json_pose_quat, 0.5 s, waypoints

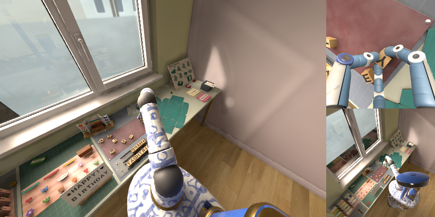R 560 -222 793, 3 44 -90, -7 -90 -44, 19, tips 0 -11 141, 20 5 144, -20 5 144. Base. Head -46 44. Camera -3 92 1536, 50 -52 -69, -72 -69 0
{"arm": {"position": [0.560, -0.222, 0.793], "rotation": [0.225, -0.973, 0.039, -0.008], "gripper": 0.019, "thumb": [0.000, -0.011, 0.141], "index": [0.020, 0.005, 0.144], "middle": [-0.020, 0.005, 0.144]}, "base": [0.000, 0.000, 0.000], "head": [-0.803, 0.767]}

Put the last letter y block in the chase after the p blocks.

{"arm": {"position": [0.558, -0.221, 0.821], "gripper": 0.034, "thumb": [0.000, -0.025, 0.147], "index": [0.021, 0.014, 0.147], "middle": [-0.021, 0.014, 0.147]}}
